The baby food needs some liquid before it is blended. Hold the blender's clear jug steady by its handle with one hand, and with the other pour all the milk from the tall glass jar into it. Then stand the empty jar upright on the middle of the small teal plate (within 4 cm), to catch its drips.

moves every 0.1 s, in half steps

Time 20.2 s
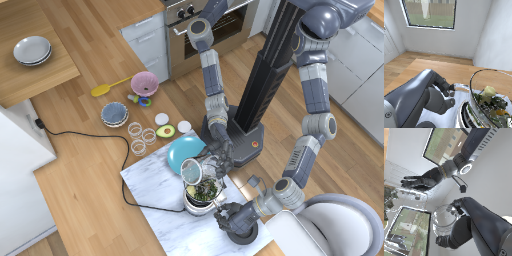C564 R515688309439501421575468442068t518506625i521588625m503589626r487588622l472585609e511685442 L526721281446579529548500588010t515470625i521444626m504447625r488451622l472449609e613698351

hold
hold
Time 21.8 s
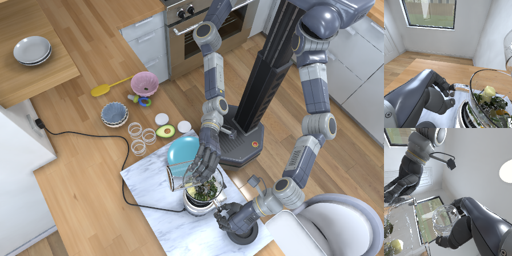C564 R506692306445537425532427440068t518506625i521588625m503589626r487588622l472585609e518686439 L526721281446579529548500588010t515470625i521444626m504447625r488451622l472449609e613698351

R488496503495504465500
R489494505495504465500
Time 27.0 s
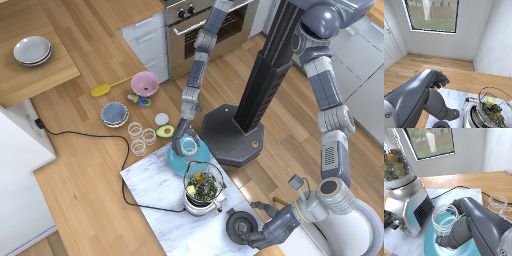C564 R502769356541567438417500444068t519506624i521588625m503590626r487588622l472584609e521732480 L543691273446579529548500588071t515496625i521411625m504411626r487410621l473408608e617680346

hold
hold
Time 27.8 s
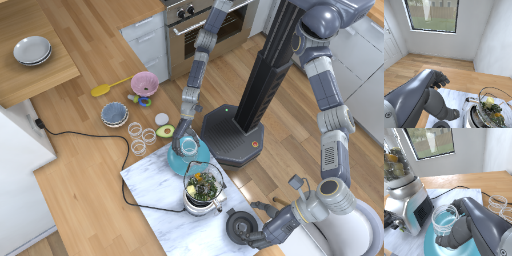C564 R502769356541567438417500444068t519506625i521588625m503590626r487588622l472584609e521732480 L543691273446579529548500588071t515496625i521411625m504411626r487410621l473408608e617680346

hold
hold
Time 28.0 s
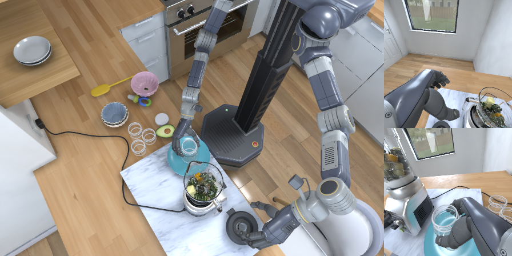C564 R502769356541567438417500444068t518506625i521588625m504590626r487588622l472584609e521732480 L543691273446579529548500588071t515496625i521411625m504411626r487410621l473408608e617680346

hold
hold
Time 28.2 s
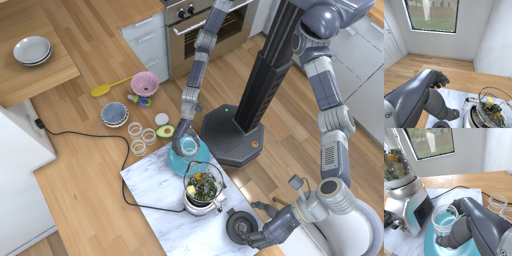C564 R502769356541567438417500444068t518506625i521588625m504590626r487588622l472584609e521732480 L543691273446579529548500588071t515496625i521411625m504411626r487410621l473408608e617680346

hold
hold
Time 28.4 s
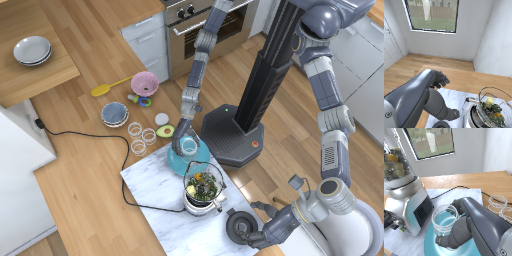C564 R502769356541567438417500444068t518506625i521588625m504590626r487588622l472584609e521732480 L543691273446579529548500588071t515496625i521411625m504411626r487410621l473408608e617680346

hold
hold
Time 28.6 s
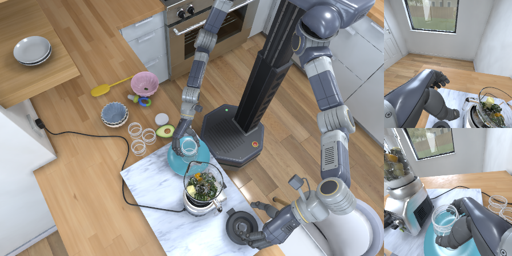C564 R502769356541567438417500444068t518506625i521588625m504590626r487588622l472584609e521732480 L543691273446579529548500588071t515496625i521411625m504411626r487410621l473408608e617680346

hold
hold
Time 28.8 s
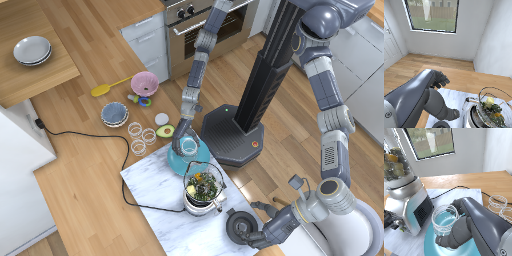C564 R502769356541567438417500444068t518506625i521588625m504590626r487588622l472584609e521732480 L543691273446579529548500588071t515496625i521411625m504411626r487410621l473408608e617680346

hold
hold
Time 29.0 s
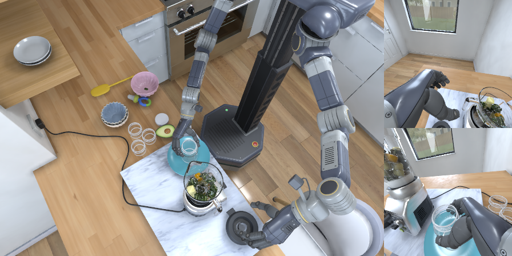C564 R502769356541567438417500444068t518506625i521588625m504590626r487588622l472584609e521732480 L543691273446579529548500588071t515496625i521411625m504411626r487410621l473408608e617680346

hold
Rt499518499i499491500m500494499r500498500
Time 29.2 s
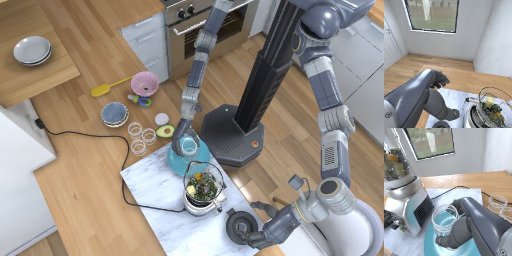C564 R502769356541567438417500444068t518506625i521588625m504590626r487588622l472584609e521732480 L543691273446579529548500588071t515496625i521411625m504411626r487410621l473408608e617680346

Rt501500500i500499500m500499500r500499500
Rt500499500i500502500m500502500r500502500l500502500
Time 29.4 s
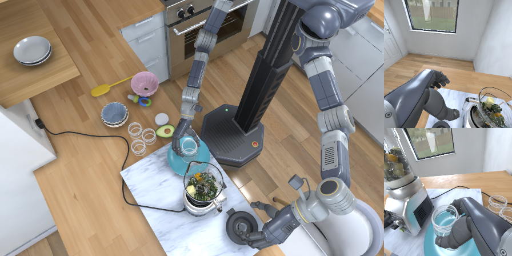C564 R502769356541567438417500444071t519503624i521589625m503590625r487588622l472584609e521732480 L543691273446579529548500588071t515496625i521411625m504411626r487410621l473408608e617680346

Rt500498500i500503500m500503500r500503500l500503500
Rt500498500i500504500m500504500r500505500l500504500
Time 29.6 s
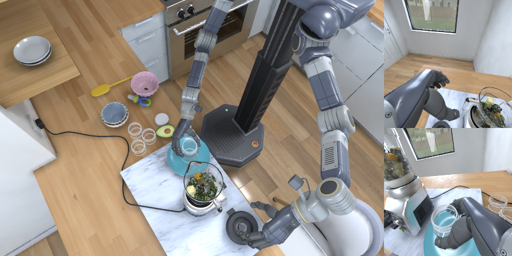C564 R502770356542567438417500444074t519502624i521591625m503592625r487590622l472587609e521732480 L543691273446579529548500588071t515496625i521411625m504411626r487410621l473408608e617680346

R499498503t499492500i500507500m500508500r500508500l501507499
Rt497490499i500508500m500508500r500509500l500510497
